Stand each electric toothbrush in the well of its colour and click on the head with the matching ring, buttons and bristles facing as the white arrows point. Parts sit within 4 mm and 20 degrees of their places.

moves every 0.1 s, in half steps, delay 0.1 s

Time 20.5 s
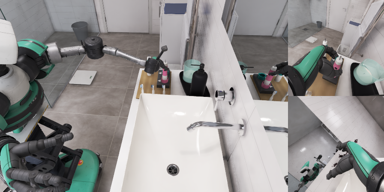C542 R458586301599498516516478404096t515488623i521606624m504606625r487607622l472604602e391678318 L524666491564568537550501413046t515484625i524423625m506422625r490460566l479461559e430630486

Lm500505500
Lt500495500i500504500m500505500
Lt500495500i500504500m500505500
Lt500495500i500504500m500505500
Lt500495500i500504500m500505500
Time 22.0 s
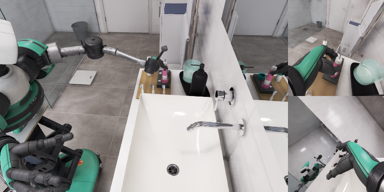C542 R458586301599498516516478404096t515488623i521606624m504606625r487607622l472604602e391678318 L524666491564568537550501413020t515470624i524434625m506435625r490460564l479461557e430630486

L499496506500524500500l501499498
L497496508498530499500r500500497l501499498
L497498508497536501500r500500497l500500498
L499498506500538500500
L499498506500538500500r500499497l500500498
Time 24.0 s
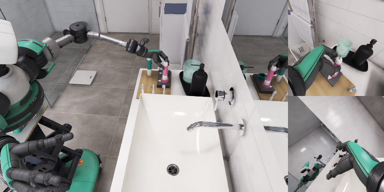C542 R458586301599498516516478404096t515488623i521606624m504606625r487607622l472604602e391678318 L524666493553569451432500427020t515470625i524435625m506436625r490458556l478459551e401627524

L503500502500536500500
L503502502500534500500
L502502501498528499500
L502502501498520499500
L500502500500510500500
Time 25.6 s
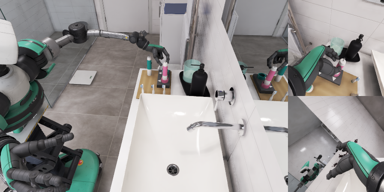C542 R458586301599498516516478404096t515488623i521606624m504606625r487607622l472604602e391678318 L521661498538568437414500449030t515475625i524430625m506431625r490458557l478459552e398627526

L464458527499470497500t500515500i500485500m500485500r500503504
L467470515499466497500t500510500i500491500r500501505
L471478508499462497500l501500502
L471482508498462496500r500500504
L471482508498462496500r500500502l500500502
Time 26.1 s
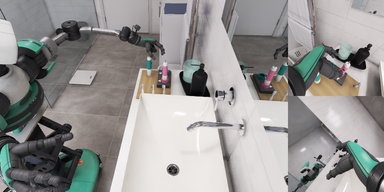C542 R458586301599498516516478404096t515488623i521606624m504606625r487607622l472604602e391678318 L514653503556566451433502426058t515490624i524417625m506416625r490459563l479461557e388626531

L471486508498462496500r500500502l500500502
L471488508499462497500r500500502
L472492507500462496500
L474496508499462494500l501500501
L474500508498462496500
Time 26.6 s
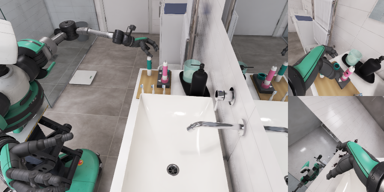C542 R458586301599498516516478404096t515488623i521606624m504606625r487607622l472604602e391678318 L507650506572563472461504408059t515490624i524417625m506416625r490460566l479461559e385626532

L472502507498462496500
L472506507499462497500
L474512505499462497500
L475516506499462497500
L475522506499462497500e528492489
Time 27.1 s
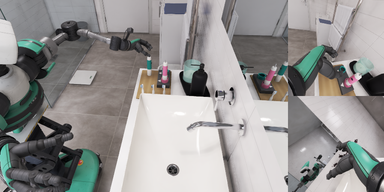C542 R458586301599498516516478404096t515488623i521606624m504606625r487607622l472604602e391678318 L501652509580560497494503400059t515490624i524417625m506416625r490460566l479461560e389626530

L474528508498462496500e530494486
L475532506498462496500
L475540506499462497500
L475540506499464497500
L477538507499466497500
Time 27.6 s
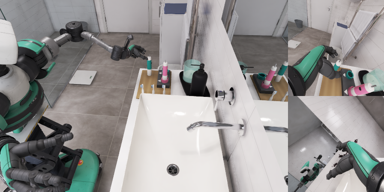C542 R458586301599498516516478404096t515488623i521606624m504606625r487607622l472604602e391678318 L494661512579557523527501404059t515490624i524417625m506416625r490460566l479461560e397626526

L482530506499474497500
L489522503498482499500
L494512501500490500500
hold
hold
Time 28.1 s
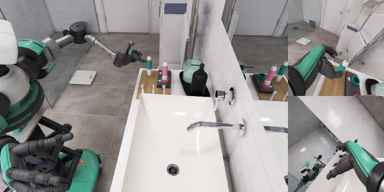C542 R458586301599498516516478404096t515488623i521606624m504606625r487607622l472604602e391678318 L491665513575556534541500409059t515490624i524417625m506416625r490460566l479461560e401628524

hold
L512508507497500505500t500495500i500505500m500505500
L527516514496500507500
L534524517496500507500t500495500i500505500m500505500
L534526517497500505500t500496500i500505500m500505500
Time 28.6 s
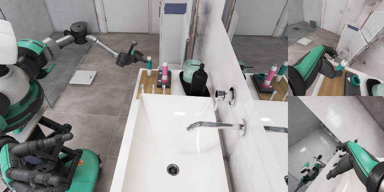C542 R458586301599498516516478404096t515488623i521606624m504606625r487607622l472604602e391678318 L496669515573560533541500409050t515486624i524421625m506421625r490460566l479461560e403628522

L529524513t500496500i500505500m500505500
L524518510t500496500i500505500m500505500
L513510506t500496500i500505500m500505500
Lt500496500i500505500m500505500
Lt500496500i500505500m500505500
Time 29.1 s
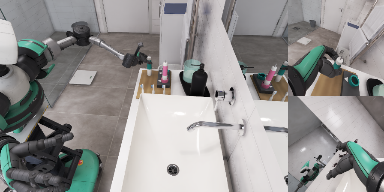C542 R458586301599498516516478404096t515488623i521606624m504606625r487607622l472604602e391678318 L501673518572561532541500409037t516480624i524429625m506429625r490460566l479461560e406629520

Lt499496500i500505500m501505500
Lt499496500i500505500m501505500
Lt500496500i500505500m500505500
Lt500495500i500505500m500505500
Lt500495500i500505500m500505500
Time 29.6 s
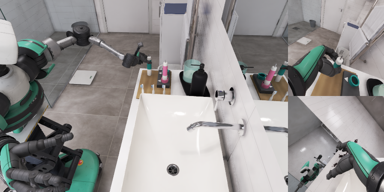C542 R458586301599498516516478404096t515488623i521606624m504606625r487607622l472604602e391678318 L501673518572561532541500409024t515475625i524436625m506436625r490460566l479461560e406629520

Lt500500499i500505500m500501500
Lt501491498i499504499m500503498r500500499l500500499
Lt502482495i498507497m499507496r500500497l500500497
L500496500t503474492i498509496m499510495
L500474500500502500500t502476493i498510496m499510496r500500497
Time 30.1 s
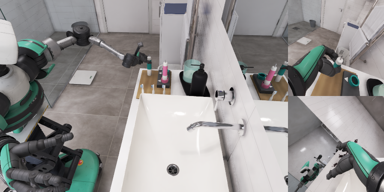C542 R458586301599498516516478404096t515488623i521606624m504606625r487607622l472604602e391678318 L501673518572561532541500409021t515473624i523438625m506437625r490460564l479461557e406629520

L503454499500506500500i499511496r500500497l501500498
L510452499500518500500r500500497l501499498
L519466500500532500500r500500497l501499498
L522480502500540500500r500500497l500500498
L523486500500542500500
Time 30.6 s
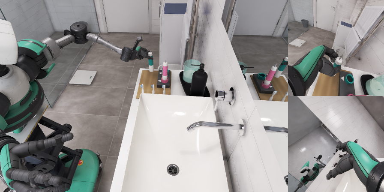C542 R458586301599498516516478404096t515488623i521606624m504606625r487607622l472604602e391678318 L504664517577561518522500403020t515472624i524438625m506437625r490460560l479460554e400627524

L523488500501542498500r500499497l500500498
L525488501501542498500
L525488501498540499500
L525488501498540499500r499499499l500499499
L525488501498542499500
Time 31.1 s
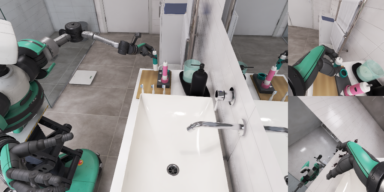C542 R458586301599498516516478404096t515488623i521606624m504606625r487607622l472604602e391678318 L511661516578561489487500401020t515472624i524438625m506437625r490459557l479460552e392627529

L525490501500542500500
L526490500500542500500i498511496r500499499l500499499
L526490500500542500500
L528488501500542500500
L528488501500540500500
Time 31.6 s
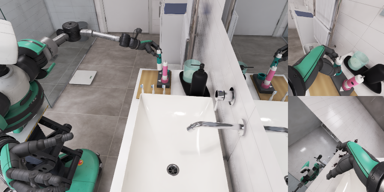C542 R458586301599498516516478404096t515488623i521606624m504606625r487607622l472604602e391678318 L517659515569562462452500413020t515473624i524438625m506437625r490458556l478458551e389627530

L526488500498540499500
L526488500498542499500e520488491
L529486499500542500500
L531484500500540500500
L529492499500540500500
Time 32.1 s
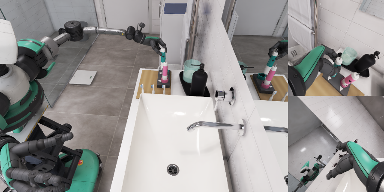C542 R458586301599498516516478404096t515488623i521606624m504606625r487607622l472604602e391678318 L524656514551561440424499435020t515473624i524438625m506437625r490458556l478458551e396626527

L525496497500538500500
L517512496499528497500
L508526495499514497500
L501524498
hold
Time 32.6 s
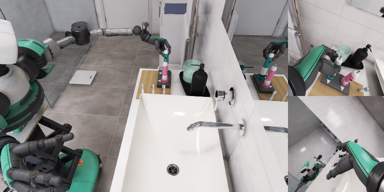C542 R458586301599498516516478404096t515488623i521606624m504606625r487607622l472604602e391678318 L528660513539561431413500451020t515473624i524438625m506437625r490458556l478458551e404630522

hold
hold
L500498500503502502500
L501498498505504503500
L501498498507504504500
L499498497507504504500
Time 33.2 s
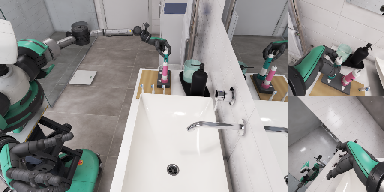C542 R458586301599498516516478404096t515488623i521606624m504606625r487607622l472604602e391678318 L528660513537563432412500452020t515473624i524438625m506437625r490458556l478458551e405629521

L499498497505504503500
L501498498505502503500
L500506500503502502500
L498514499
L498522499
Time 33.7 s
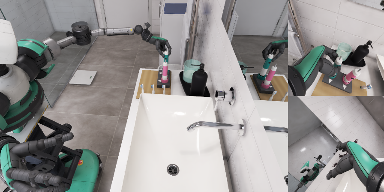C542 R458586301599498516516478404096t515488623i521606624m504606625r487607622l472604602e391678318 L528661513533567433411499454020t515473624i524438625m506437625r490458556l478458551e406629520

L500522500
L500522500
L500520500
hold
L498504499
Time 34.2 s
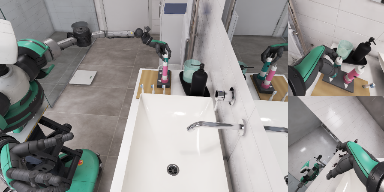C542 R458586301599498516516478404096t515488623i521606624m504606625r487607622l472604602e391678318 L528666513533567433411499455020t515473624i524438625m506437625r490458556l478458551e406631520

hold
hold
L499500502t502483495i498509497m500507497r500499500
L499498502t501494499i499503499m500503499r500499500
L498498503t500501500i500499500m500499500r500501500
Lt500501500i500499500m500499500r500501500
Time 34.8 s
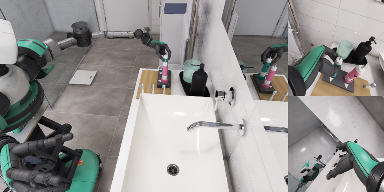C542 R458586301599498516516478404096t515488623i521606624m504606625r487607622l472604602e391678318 L527666513533567433411499455022t515474625i524437625m506437625r490457556l478458551e406631520

L499498502500494500500t500501500i500498500m500498500
L498498499501486498500t500502500i500498500m500498500
L498500496501478498500t500505500i500493500m500494500r500500501l500501501
L497502498503470499500t500510500i500488500m500488500r500502503
L495502497500466500500t500508500r500501506l501502505
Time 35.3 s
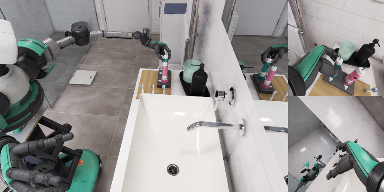C542 R458586301599498516516478404096t515488623i521606624m504606625r487607622l472604602e391678318 L527667513541567438417500445031t515478624i524432625m506432625r490458557l478459551e403630522

L496500495500462500500t500505500r500501504l500501503e485466509
L496500495500462500500t500501500r500500503l501501506
L496496495500462500500r500500502
L495500497498460499500l501501504
L497498498498460499500r500500502l500500502
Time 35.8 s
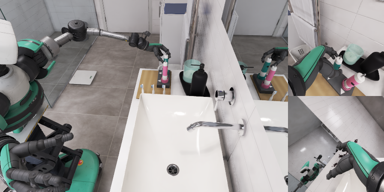C542 R458586301599498516516478404096t515488623i521606624m504606625r487607622l472604602e391678318 L527667512560567456441500419046t515484625i524423625m506423625r490460563l479461558e400624524

L498498496501460498500r500500502l500500501
L499498494501462498500r500500502
L499500494500462500500r500500502
L498500496500462500500
L499498494500462500500
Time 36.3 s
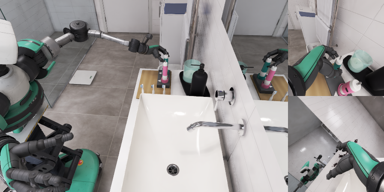C542 R458586301599498516516478404096t515488623i521606624m504606625r487607622l472604602e391678318 L527667512572566479471501404046t515484625i524423625m506423625r490460566l479461559e404624521

L499498494500462500500e537492471
L499500494500460500500
L499500494500462500500
L499500494500462500500
L499498494500462500500
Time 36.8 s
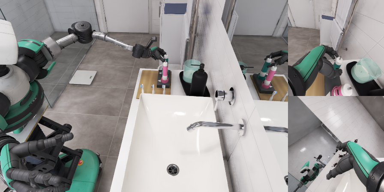C542 R458586301599498516516478404096t515488623i521606624m504606625r487607622l472604602e391678318 L526667512575566504505500400046t515484625i524423625m506423625r490460566l479461559e413622513

L500498493500462500500
L500500493500466500500
L500500496500474500500
L499500497500482500500
L498500499500490500500
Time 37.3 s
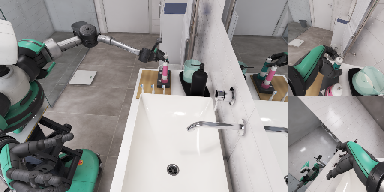C542 R458586301599498516516478404096t515488623i521606624m504606625r487607622l472604602e391678318 L526667511572566523530500405046t515484625i524423625m506423625r490460566l479461559e421623504

hold
L500498500
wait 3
Lt500495500i500505500m500504500
hold
Lt500495500i500505500m500504500
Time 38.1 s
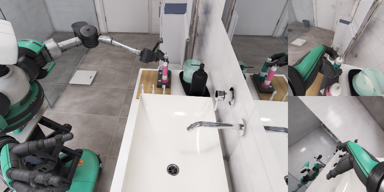C542 R458586301599498516516478404096t515488623i521606624m504606625r487607622l472604602e391678318 L526667511571566524532500405039t515481625i524427625m506426625r490460566l479461559e422623503

Lt500495500i500505500m500504500
Lt500495500i500505500m500504500
Li500505500m500504500
Lt500495500i500505500m500504500
Lt500495500i500505500m500504500
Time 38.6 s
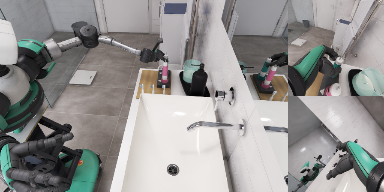C542 R458586301599498516516478404096t515488623i521606624m504606625r487607622l472604602e391678318 L526667511571566524532500405027t515475625i524434625m506431625r490460566l479461559e422623503

Lt500495500i500505500m500504500
Lt500500499i499500500m500504501
Lt500500499m500504500
Lm500505500
Lt501489498i500506499m500502499r500500499
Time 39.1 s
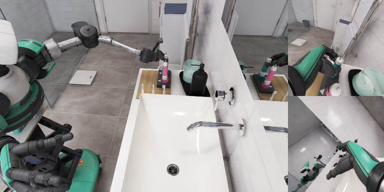C542 R458586301599498516516478404096t515488623i521606624m504606625r487607622l472604602e391678318 L526667512571566524532500405024t515474624i523435626m506436626r490460566l479461559e422623503

Lt502482496i499509498m500504498r500500497l500500497
L500498500500504500500t501486497i500506498m500502498l501500497
L501498503502512501500t501486497i499508498m500505498r500500497
L501496506502520501500t502485496i499509497m500507497r500500497l501499498
L499496506500530500500t502483495i498510497l500500498
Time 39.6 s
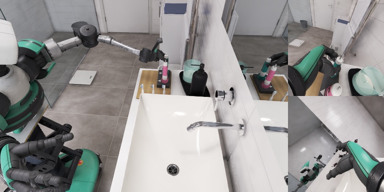C542 R458586301599498516516478404096t515488623i521606624m504606625r487607622l472604602e391678318 L527666512572566519525501403021t515472624i524436626m506436625r490460562l479460556e420623506

L499496506500536500500r500500497l500500498
L497496508500540500500t502482495i498511497m500508497r500500497l500500498
L499498506500542500500t502480493i499512496m500509496l500499498
L499498506500542500500t503477493i499513496m499510496r500499497l500499498
L500498507500542500500l500499498
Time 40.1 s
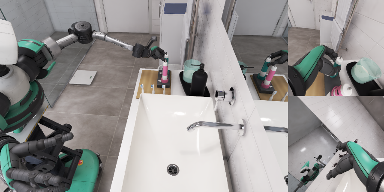C542 R458586301599498516516478404096t515488623i521606624m504606625r487607622l472604602e391678318 L526666512574567494491501400020t515471624i524436625m506437625r491460558l479459553e409623517

L502498508500540500500e466498528
L501498506500540500500m500509496r499499499l500499499
L501498506500542500500
L501500506499542502500
L503498507497540501500i497513496r500498499
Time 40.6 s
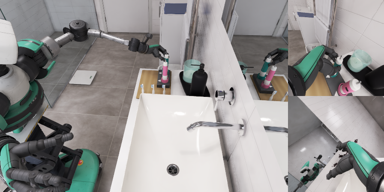C542 R458586301599498516516478404096t515488623i521606624m504606625r487607622l472604602e391678318 L527666513567567468456501410020t515471624i525436626m506437625r490458556l478458551e401623523

L504498505498540499500
L503498507500542500500
L502498504500542500500
L504498505500540500500
L505500503500538500500
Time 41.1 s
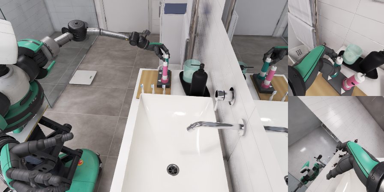C542 R458586301599498516516478404096t515488623i521606624m504606625r487607622l472604602e391678318 L527666513551567446428500431020t515471624i523436626m506437625r490457556l478458551e400624524

L505500503500538500500
L503502499500536500500
L501502498501528498500
L501502498501518498500
hold
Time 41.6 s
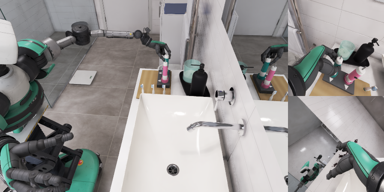C542 R458586301599498516516478404096t515488623i521606624m504606625r487607622l472604602e391678318 L528666513536567435412501452020t515471624i523436626m506437625r490457556l478458551e405629521

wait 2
L499500502t501487497i499508498m500505498
Lt500499500i500501500m500501500
L499498502t500501500i500499500m500499500
L498496503t500501500i500498500m500498500
L492484514t500501500i500498500m500498500
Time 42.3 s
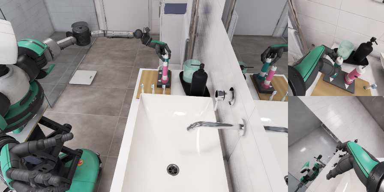C542 R458586301599498516516478404096t515488623i521606624m504606625r487607622l472604602e391678318 L527666514535567435412500453024t515474625i524435626m506436625r490457556l478458551e405629521

L486468527t500502500i500497500m500497500
L478450540500498500500t500507499i500492499m500492500r500501502l500501501
L473436547500494500500t500511499i500488499m500487500r500502506l500501503
L474428545500488500500t500515500i500484500m500483501r500502504l500501503
L477426537500484500500t500517500i500483500m500482500r500503505l501502506
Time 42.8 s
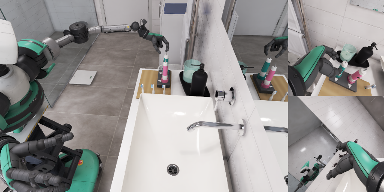C542 R458586301599498516516478404096t515488623i521606624m504606625r487607622l472604602e391678318 L523656522537567436413501450042t515482624i524425625m506425625r490459559l478459553e402627523

L483440527500486500500t500518500i500482500m500482500r500502504
L488458519500490500500t500517500i500484500m500483500
L495480509500494500500i500489500m500489500r500500502l500500502
L498492503r500500502
Ll500500501
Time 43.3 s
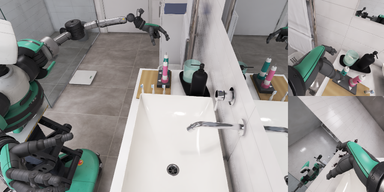C542 R458586301599498516516478404096t515488623i521606624m504606625r487607622l472604602e391678318 L520645528543567440419501442091t515506625i524400625m506400625r490461564l479461559e396623527

Lr500499501
Lr500499501
hold
Lt500501500i499499500m499506500
Lt500503499i496497499m498528493
Lt500504499i493496499m499550472
Lt500505499i493496499m500547457
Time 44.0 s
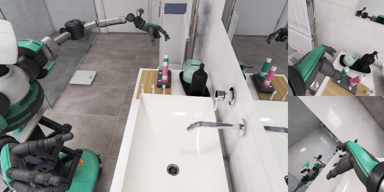C542 R458586301599498516516478404096t515488623i521606624m504606625r487607622l472604602e391678318 L520644528543567440419501442081t515509624i520397625m504429617r490460566l479461559e396623527

Lm502527461
Lm501509478
hold
Lm500501494
hold
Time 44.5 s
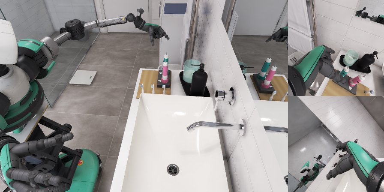C542 R458586301599498516516478404096t515488623i521606624m504606625r487607622l472604602e391678318 L520645528543567440419501442070t515512623i516396624m506457577r490460566l479461559e396623527

hold
hold
L483506485500498500500t500490502i499504501
L465514469500496500500t500485502i499510501
L442524453500492500500t500484501i499512500
